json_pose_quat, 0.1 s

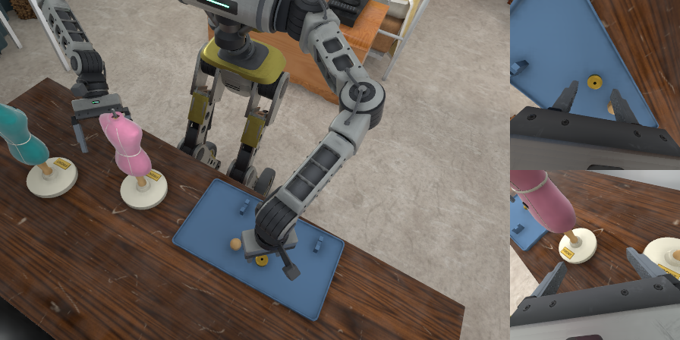R 470 -130 99, 55 54 -63, 70 -72 0, 110. L 540 361 56, 0 -1 -100, 63 -77 0, 60. Base. Camera 794 389 794, -52 -17 -84, -43 90 8
{"right": {"position": [0.470, -0.130, 0.099], "rotation": [0.163, -0.837, -0.340, -0.397], "gripper": 0.110}, "left": {"position": [0.540, 0.361, 0.056], "rotation": [0.002, 0.942, 0.337, -0.003], "gripper": 0.060}, "base": [0.000, 0.000, 0.000]}

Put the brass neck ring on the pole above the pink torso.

{"left": {"position": [0.540, 0.361, 0.029], "rotation": [0.000, 0.942, 0.337, 0.000], "gripper": 0.057}}
